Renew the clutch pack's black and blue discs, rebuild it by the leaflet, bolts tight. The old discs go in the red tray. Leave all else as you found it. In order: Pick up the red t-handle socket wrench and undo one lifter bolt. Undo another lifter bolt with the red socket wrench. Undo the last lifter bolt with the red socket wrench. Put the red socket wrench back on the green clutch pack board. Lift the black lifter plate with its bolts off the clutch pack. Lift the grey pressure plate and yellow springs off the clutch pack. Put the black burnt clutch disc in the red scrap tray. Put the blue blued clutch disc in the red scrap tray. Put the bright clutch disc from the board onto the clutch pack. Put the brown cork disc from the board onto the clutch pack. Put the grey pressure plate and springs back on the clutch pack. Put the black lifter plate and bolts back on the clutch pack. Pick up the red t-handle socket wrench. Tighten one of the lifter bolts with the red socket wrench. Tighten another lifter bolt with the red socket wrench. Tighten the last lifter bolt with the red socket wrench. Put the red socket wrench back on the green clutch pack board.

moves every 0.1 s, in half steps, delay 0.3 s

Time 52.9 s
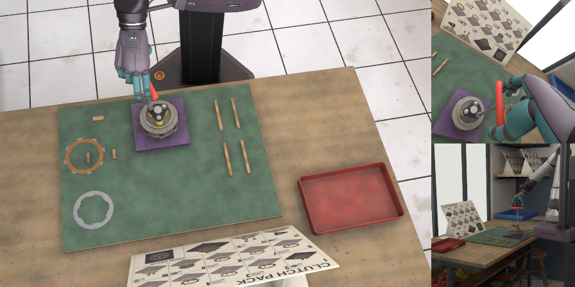C565 R467723397500600501510501401070t515504624i524589625m506589625r490540566l479539560e472624497

R501504498500366500500
R502504501500408500500
hold
hold
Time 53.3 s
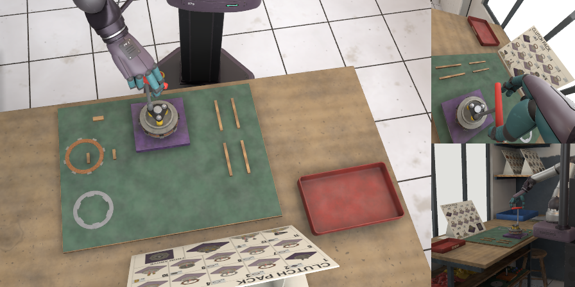C565 R467722396500600500579500439070t515504624i524589625m506589625r490540566l479539560e441643494

hold
R502500501
R502500501500502500500
R500494503500538500500
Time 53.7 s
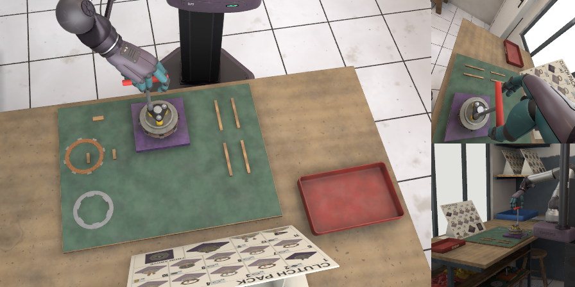C565 R467722396500600500597500474070t515504624i524589625m506589625r490540566l479539560e434652486

R499486504500584500500
R498478506502624501500
R498474509500642500500
R498476506500646500500
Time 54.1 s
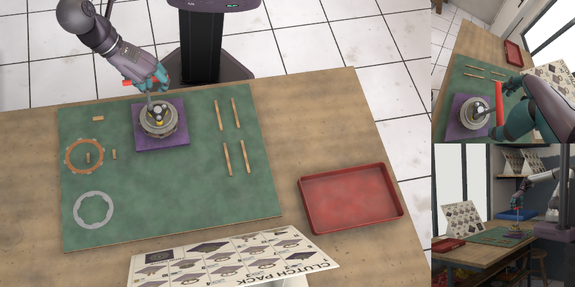C565 R467723396501600500595499470070t515504624i524589625m506589625r490540566l479539560e434651486

R496478507500644500500
R498484506499630502500
R498490506499608502500
R499494504499588502500
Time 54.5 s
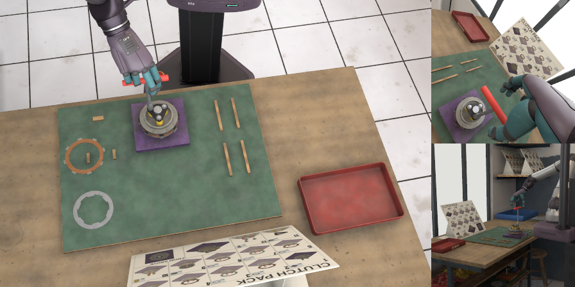C565 R467719397500600501552501414070t515504624i524589625m506589625r490540566l479539560e454633499

R499494504497576500500
R500494506499572502500
R502496504499570502500
R502496504499568502500
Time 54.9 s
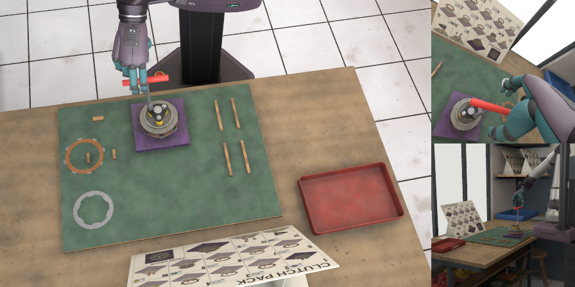C565 R466717397501600501483502401070t515504624i524589625m506589625r490540566l479539560e490620498

R499496502499568502500
R499496502499570502500
R499498502499582502500
R500498503499598502500
